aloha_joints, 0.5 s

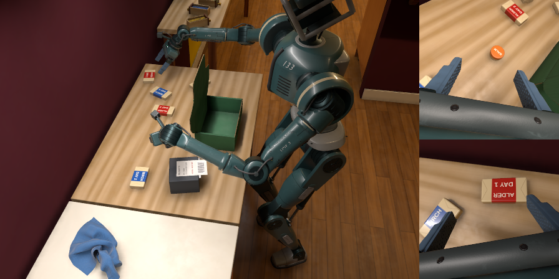R joints 16 60 -4 77 -113 56 -13, 538 -558 90, 64 2 -77, 3 -100 0, 110. L joints 50 16 -36 75 -105 77 -44, 572 14 143, 12 -74 -66, -98 -21 5, 82. Torso joints 399. Base. Camera 576 1093 1147, -12 -71 -70, -98 19 -2
[0.873, 0.272, -0.621, 1.307, -1.835, 1.348, -0.766, 0.75, 0.274, 1.055, -0.077, 1.348, -1.967, 0.982, -0.218, 1.00, 0.399, 0.000, 0.000, 0.000]

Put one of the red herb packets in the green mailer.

[0.929, 0.063, -0.809, 1.084, -1.985, 1.251, -0.781, 0.75, 0.493, 0.951, -0.198, 1.167, -2.131, 0.975, -0.136, 1.00, 0.399, 0.000, 0.000, 0.000]
